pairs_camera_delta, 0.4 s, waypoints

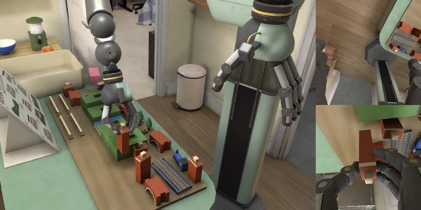R -108 73 950, 16 97 19, 88 -23 41, 17, tips 0 -18 144, 23 16 147, 0 16 146, -23 17 146. L 176 -14 570, -2 85 53, -76 -36 54, 126, tips 0 76 145, 23 -74 147, 0 -74 147, -23 -74 147. Base. Camera 729, 2 -85 -53

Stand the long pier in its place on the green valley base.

R: position x=-6 y=-26 z=+33 rotation rx=-0.1 ry=+22.2 rz=+12.8 grip=-15 thumb thumb_x=+0 thumb_y=+21 thumb_z=-9 index index_x=+0 index_y=-13 index_z=-5 middle middle_x=+0 middle_y=-12 middle_z=-4 ring ring_x=+0 ring_y=-13 ring_z=-5 | L: position x=-1 y=+0 z=+0 rotation rx=+0.0 ry=+0.1 rz=-0.1 | base forward=+0 left=+0 turn_left=+0.0
